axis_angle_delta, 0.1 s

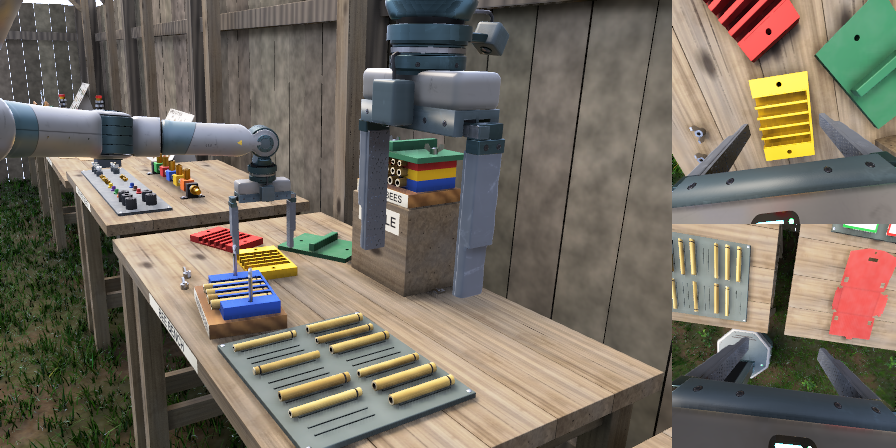R 481 -361 322, 0 0 -100, 0 -100 0, 128. L 707 506 46, 0 1 -100, 99 -11 0, 128. Base. Camera 159 -754 495, 49 82 -28, 86 -51 2

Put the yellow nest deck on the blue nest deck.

right position: 0.0 0.0 0.0
left position: 0.1 0.0 -0.9; rotation: -0.46 0.86 0.20 0.1
base: 0.0 0.0 0.0
